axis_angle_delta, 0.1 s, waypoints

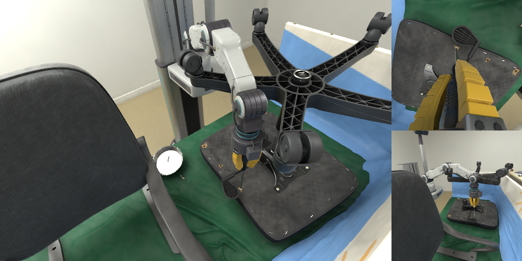R 613 -204 988, 7 -3 -100, -83 -55 -4, 16. Camera 837 -494 1549, -59 33 -74, 56 82 -9

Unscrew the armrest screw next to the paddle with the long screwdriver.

position: -0.1 -0.1 -0.3; rotation: -0.07 0.03 1.00 52.1; gripper: 0.4
